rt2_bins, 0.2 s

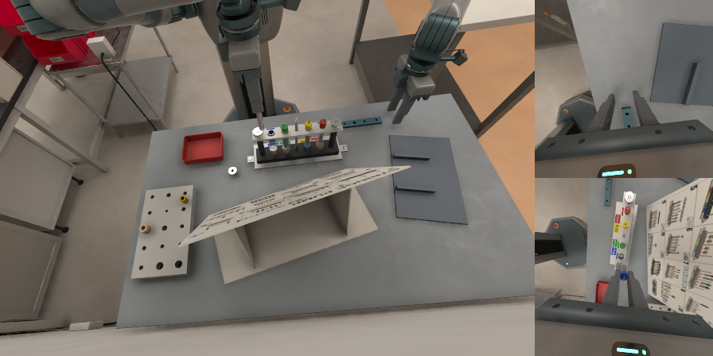R 589 -95 254, 0 1 -100, 97 -25 0, 16. L 591 330 27, 0 0 -100, 97 -25 0, 42. Camera 992 -161 659, -47 6 -88, 32 94 -10

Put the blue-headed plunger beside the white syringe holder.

0 139 94 119 128 128 128 255 128 128 128 128 128 128 170
